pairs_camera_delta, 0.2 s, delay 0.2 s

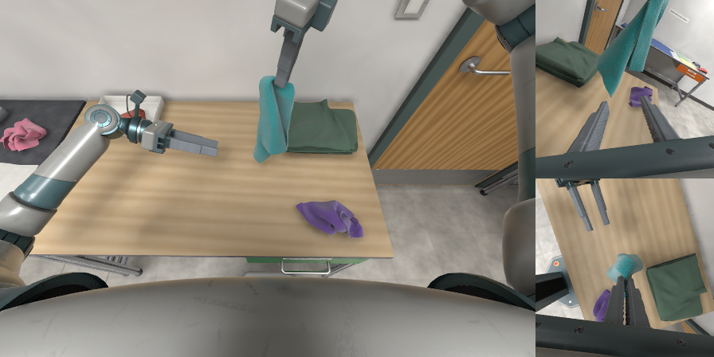R 31 -211 460, -18 42 89, 45 -77 46, 4. L -154 -87 617, 93 19 32, 22 43 -88, 57. Base. Head 0 60. Camera 1510, 0 -50 -87

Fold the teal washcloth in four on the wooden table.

R: position x=+1 y=-2 z=+1 rotation rx=+0.7 ry=-9.9 rz=-13.0 grip=-4 | L: position x=+29 y=+7 z=-14 rotation rx=+14.9 ry=+7.5 rz=+1.8 | base forward=+0 left=+0 turn_left=+0.0
